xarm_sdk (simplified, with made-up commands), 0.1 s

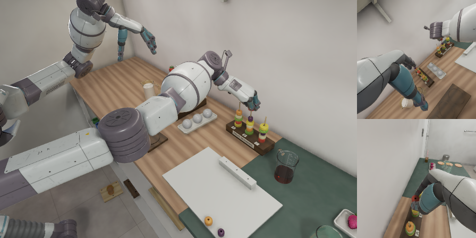R 1069 -11 184, 46 12 -88, 25 -97 0, 9, tips 22 38 153, 23 78 155, 9 56 78. L 688 274 398, 0 0 -100, -100 0 0, 119, tips 22 14 152, 30 -130 154, 6 -130 154. Base. Camera 584 -700 756, 19 78 -60, 94 -32 -11
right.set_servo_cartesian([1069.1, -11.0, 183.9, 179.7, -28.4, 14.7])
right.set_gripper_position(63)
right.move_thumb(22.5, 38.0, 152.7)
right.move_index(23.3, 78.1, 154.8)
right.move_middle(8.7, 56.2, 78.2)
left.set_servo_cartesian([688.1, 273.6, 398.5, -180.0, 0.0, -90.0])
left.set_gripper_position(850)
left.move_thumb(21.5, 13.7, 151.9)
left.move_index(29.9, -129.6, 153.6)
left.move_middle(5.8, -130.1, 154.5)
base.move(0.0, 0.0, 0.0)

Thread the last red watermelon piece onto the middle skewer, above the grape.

right.set_servo_cartesian([1070.0, -10.7, 178.4, 179.8, -28.1, 14.6])
right.set_gripper_position(0)
right.move_thumb(23.8, 62.8, 144.0)
right.move_index(27.4, 52.1, 145.6)
right.move_middle(8.7, 56.2, 78.1)
left.set_servo_cartesian([689.0, 273.7, 398.1, -180.0, 0.0, -90.0])
base.move(0.1, 0.0, 0.0)
